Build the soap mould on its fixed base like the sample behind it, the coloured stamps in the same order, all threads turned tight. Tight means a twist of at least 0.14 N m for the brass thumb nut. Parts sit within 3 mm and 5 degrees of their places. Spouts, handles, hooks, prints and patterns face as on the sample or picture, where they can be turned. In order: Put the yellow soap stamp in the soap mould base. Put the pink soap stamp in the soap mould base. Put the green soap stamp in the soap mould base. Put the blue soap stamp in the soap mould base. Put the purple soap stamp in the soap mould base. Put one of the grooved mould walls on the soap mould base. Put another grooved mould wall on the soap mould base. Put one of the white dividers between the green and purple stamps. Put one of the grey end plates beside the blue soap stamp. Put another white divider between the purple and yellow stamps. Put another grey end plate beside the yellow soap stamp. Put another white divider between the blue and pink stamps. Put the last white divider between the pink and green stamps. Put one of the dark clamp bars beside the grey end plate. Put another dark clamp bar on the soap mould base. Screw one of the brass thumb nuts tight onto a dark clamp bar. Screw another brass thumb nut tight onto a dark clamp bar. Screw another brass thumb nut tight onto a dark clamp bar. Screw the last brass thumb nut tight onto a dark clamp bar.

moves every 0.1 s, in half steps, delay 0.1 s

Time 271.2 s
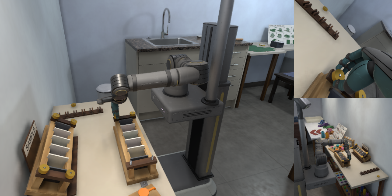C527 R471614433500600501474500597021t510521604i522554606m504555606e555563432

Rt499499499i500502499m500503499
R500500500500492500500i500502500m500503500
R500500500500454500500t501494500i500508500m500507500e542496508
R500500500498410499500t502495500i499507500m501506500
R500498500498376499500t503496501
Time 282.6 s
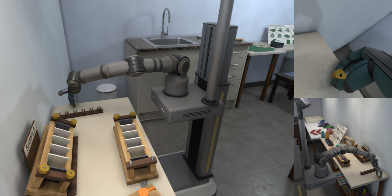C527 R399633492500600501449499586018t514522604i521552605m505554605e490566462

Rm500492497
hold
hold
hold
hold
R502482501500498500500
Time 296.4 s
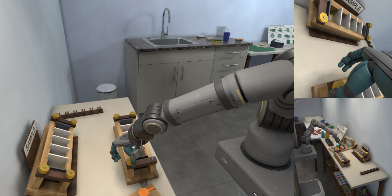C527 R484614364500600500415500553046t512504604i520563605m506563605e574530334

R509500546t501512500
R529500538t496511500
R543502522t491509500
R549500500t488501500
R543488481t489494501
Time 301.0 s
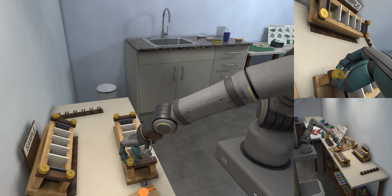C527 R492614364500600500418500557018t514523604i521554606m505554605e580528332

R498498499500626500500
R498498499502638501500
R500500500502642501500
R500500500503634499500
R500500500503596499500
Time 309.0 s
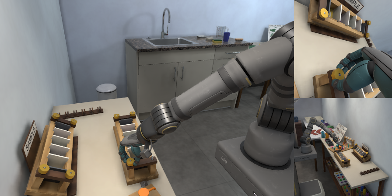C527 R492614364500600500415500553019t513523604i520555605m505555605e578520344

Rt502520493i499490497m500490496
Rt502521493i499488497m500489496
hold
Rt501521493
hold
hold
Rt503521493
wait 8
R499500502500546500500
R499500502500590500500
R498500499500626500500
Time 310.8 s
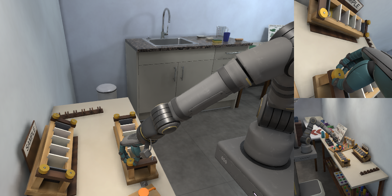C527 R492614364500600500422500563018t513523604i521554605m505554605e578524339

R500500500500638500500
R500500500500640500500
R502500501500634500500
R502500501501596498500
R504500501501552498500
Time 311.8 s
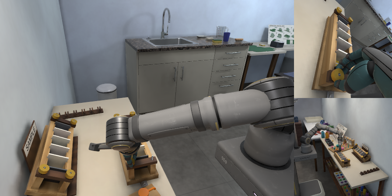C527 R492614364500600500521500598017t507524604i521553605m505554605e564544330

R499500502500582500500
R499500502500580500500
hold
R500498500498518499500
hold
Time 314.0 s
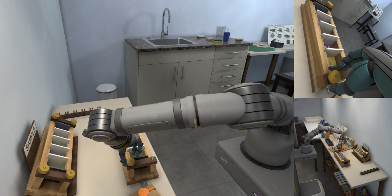C527 R492609362500600500554500584039t512513605i520566606m505565605e558546334

R523484381500412500500
R526496365500400500500
R528502359500396500500
R528506359500396500500
R528510359500396500500
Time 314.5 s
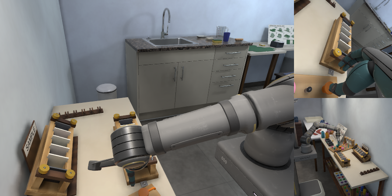C527 R497606337500600500493500600040t512513604i520566606m505565605e578537325

R528512359500394500500
R528512359500394500500
R529512358500394500500
R528512359500396500500
R528514359497396501500
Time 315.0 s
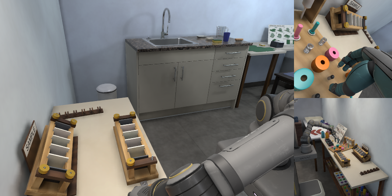C527 R503609307500600501425500567040t512513604i520566606m505565605e591532324

R528516359497396501500
R528518361498394499500
R526518361498394499500
R525520363498396499500
R526520361498396499500
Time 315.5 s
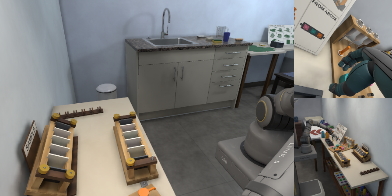C527 R510613278500600501400500496040t512513604i520566606m505565605e590531325

R525524363498396499500
R525526363498396499500
R523532368498400499500
R520538376496408499500
R513544403496426499500
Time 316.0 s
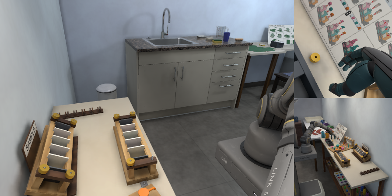C527 R516619248499600502429501429040t512513604i520566606m505565605e573540326

R503548442494454498500
R498540476496478499500
R496526494
hold
hold
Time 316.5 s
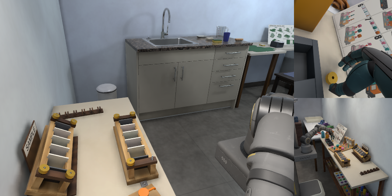C527 R518627238499600500451500413040t512513604i520566606m505565605e566551325

hold
hold
R499514502t500505500i500494500m500495500
R501528504499500497500
R501534504t500505500i500494500m500495500
R499530504t500504500i500494500m500495500
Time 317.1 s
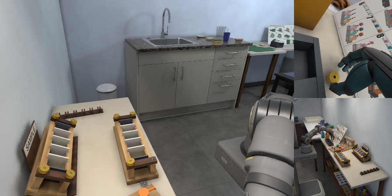C527 R518630238500600500451500413032t512517604i520561606m505561605e565553324

R499520502t500504500i500494500m500495500
Rt500504500i500494500m500495500
Rt500504500i500493500m500495500
Rt500504500i500494500m500495500
Rt500501500i500498499m500499500
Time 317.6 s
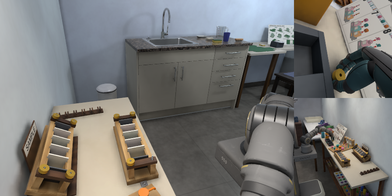C527 R518633238501600500451500413021t512520605i520554606m505555605e565554324

Rt501510498i499495498m500497498
Rt502520494i498491496m500493496
Rt503526491i498488496m500490495
hold
Ri498487496m500489496
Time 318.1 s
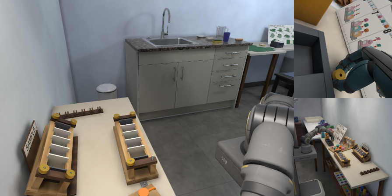C527 R518633238501600500451500413018t512522604i520552605m505554605e565554324

R499498502t504523492
hold
Ri497487495
hold
hold
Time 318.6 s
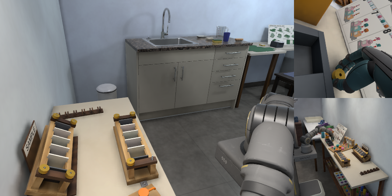C527 R518633238501600500451500413018t513522604i521552606m506553605e565554324

Rt503524491
hold
hold
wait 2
R499480502
R498458506500498500500
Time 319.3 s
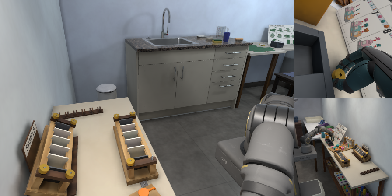C527 R518633238501600500451500413018t514522604i521552606m506553605e565554324

R498432525500488500500
R497420550500478500500
R494426583500462500500
R493442610500450500500
R493456627500442500500
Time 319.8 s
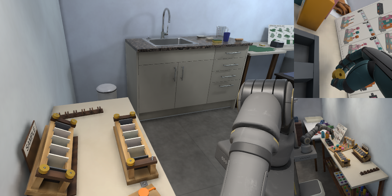C527 R517619249500600500467500405018t514522604i521553606m506554605e559541337

R493464633500438500500
R495468636500436500500
R492472637500436500500
R491474639498434499500
R491476639499436497500
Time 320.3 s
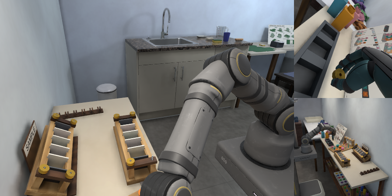C527 R515613277499600500511500401018t514522604i521553606m506553605e550537363

R491478639501436498500
R493480640501436498500
R493482640501434498500
R493484642501434498500
R491486641501434498500
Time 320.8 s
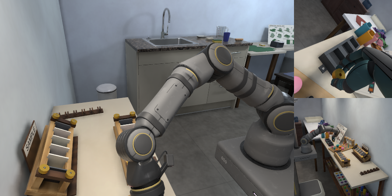C527 R514609306500600500555500416018t514522604i521553606m506553605e549538380

R491488641501436498500
R491488639501436498500
R493488640501436498500
R493488640503436499500
R493490642503434499500
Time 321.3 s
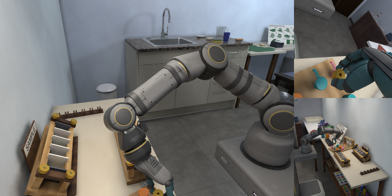C527 R512606334500600499586500449018t514522604i521553606m506553605e549540389

R491492641503434499500
R491494639501436498500
R493498635501438498500
R494502625500442500500
R495516592502458501500
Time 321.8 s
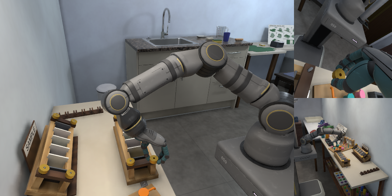C527 R510605362500600499600500492018t514522604i521553606m506553605e552540395

R498526554502474501500
R498526525
hold
hold
hold
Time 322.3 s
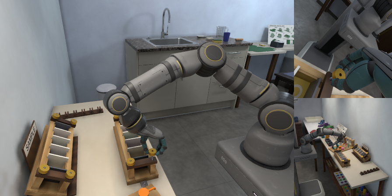C527 R510609369500600500600500503018t514522604i521553606m506553605e552541397

hold
R501502498
R501504498
R501508498
R500510500
R500514500
R500514500
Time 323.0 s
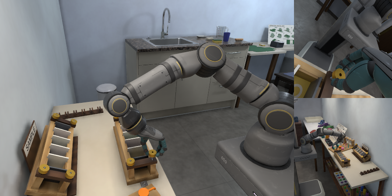C527 R510611369500600500600500503018t514522604i521553606m506553605e551541397

R500510500
hold
hold
hold
R499506502
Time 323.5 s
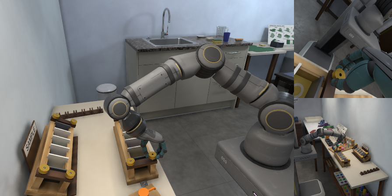C527 R510613369500600500600500503018t514522604i521553606m506553605e551542397

R499512502500508500500
R500512500500546500500
R500506500500588500500
R500502500500622500500
R498502499498638499500
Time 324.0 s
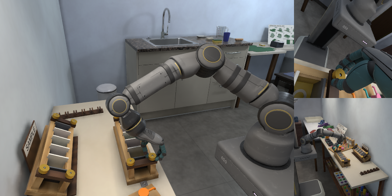C527 R510614369499600500594501465018t514522604i520552605m506553605e553541401

R498500499498642499500
R498500499498644499500
R498500499498644499500
R498502499498638499500
R497502501498598499500
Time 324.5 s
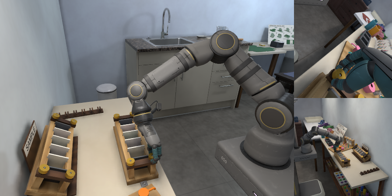C527 R510614369500600500520500402018t514522604i520552605m506553605e569530408

R499502502500554500500
hold
R499502502500504500500
hold
hold
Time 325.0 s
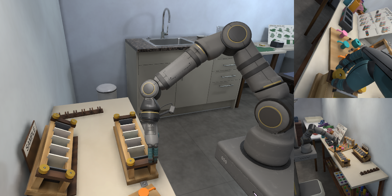C527 R510614369500600500496500400018t513522604i520552605m506553605e573527408

R500500500t502512497i499493498m500495498
Rt500499500i500499500m500499500
Ri500501500m500501500
R501500498t500499500i500502500m500501500
R512498485t500499500i500502500m500502500
R524496468t500498500i500503500m500503500
R523496453t500493500i499509500m500508500
R512498447
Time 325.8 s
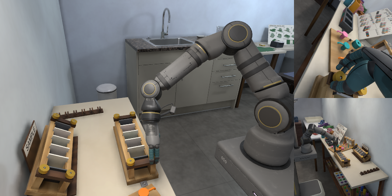C527 R512614366500600500496500400029t513514605i521556606m506557605e575525407

R489500454t500500499
R470500466t499504499
R458500487t496506499
R453500507t492506500
R462500529t491502500
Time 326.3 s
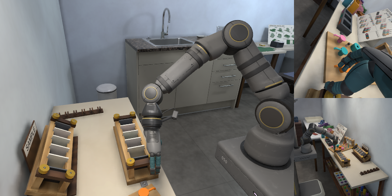C527 R509614359500600500496500400034t522516604i520563606m506563605e570527405

R480502544t488496501
R507504545t491491501
R529502538t495489501
R542502515t499489501
R543500492t504493501
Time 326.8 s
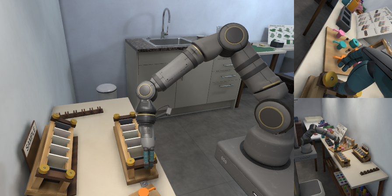C527 R508614366500600500496500400035t504515603i520563606m506563605e572527407

R530500470t506497501
R512500460t507502501
R489500458t506506501
R470500464t504510500
R457500485t500513500
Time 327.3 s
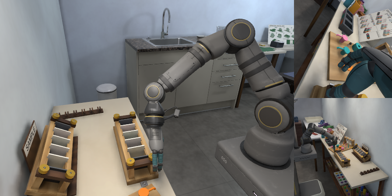C527 R512614361500600500496500400047t517504605i520563606m506563605e573525405

R453500507t495512499
R462502529t492507499
R480502544t490500500
R506502544t491494501
R527502539t493489502
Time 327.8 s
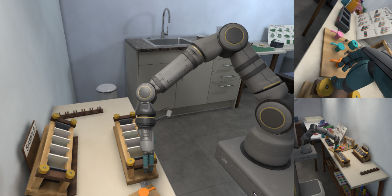C527 R506614362500600500496500400023t513528602i520563606m506563605e570528406

R540502518t498485502
R544502494t504485502
R533502471t508491501
R517500457t510498501
R491500459t509505501
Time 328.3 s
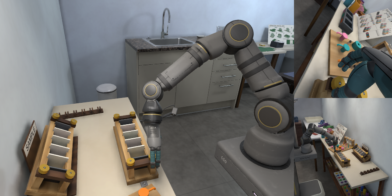C527 R513614364500600500496500400047t507504604i520563606m506563605e574525406

R472500465t507510501
R457500485t502513500
R453500507t497513500
R462502529t491511500
R476500545t487504500
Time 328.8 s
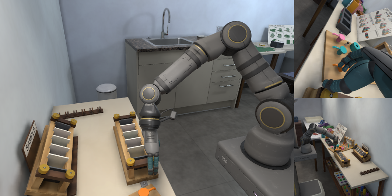C527 R508614359501600500496500400031t526519604i520563606m506563605e569527405

R494488547t487496501
R506474544t489488501
R518470538t494483502
R526480528t498484502
R520502516t502494501
